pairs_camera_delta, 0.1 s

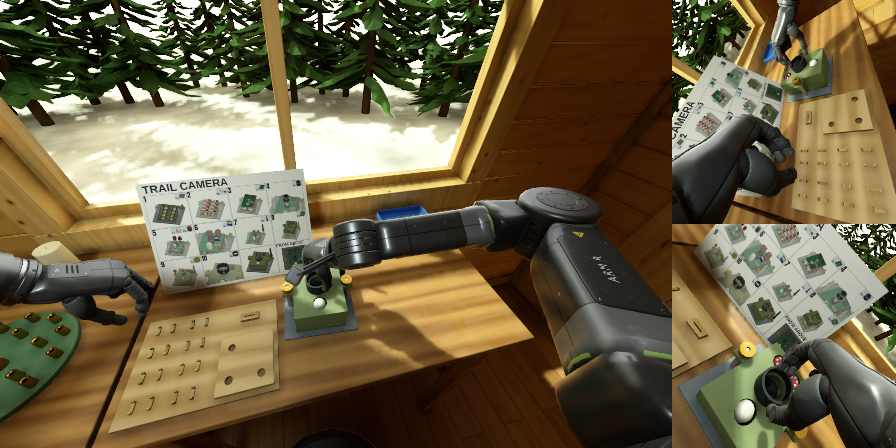R -42 127 551, -2 75 66, -56 -56 62, 47, tips 15 16 125, 24 78 125, 6 78 125, -10 40 67, -21 39 60. L -365 158 410, -1 76 65, -73 43 -53, 13, tips 15 -33 125, 24 -61 126, 7 -61 126, -10 -41 66, -22 -39 59. Base. Camera 563, 1 -76 -65

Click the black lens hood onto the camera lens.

R: position x=+0 y=+0 z=+0 rotation rx=-0.6 ry=+0.2 rz=-0.2 grip=-1 thumb thumb_x=+0 thumb_y=+0 thumb_z=+0 index index_x=+0 index_y=+0 index_z=+0 middle middle_x=+0 middle_y=+0 middle_z=+0 ring ring_x=+0 ring_y=+0 ring_z=+0 little little_x=+0 little_y=+0 little_z=+0 | L: position x=+0 y=+0 z=+0 grip=-1 thumb thumb_x=+0 thumb_y=+0 thumb_z=+0 middle middle_x=+0 middle_y=+0 middle_z=+0 ring ring_x=+0 ring_y=+0 ring_z=-1 little little_x=+0 little_y=+0 little_z=+0 | base forward=+0 left=+0 turn_left=+0.0
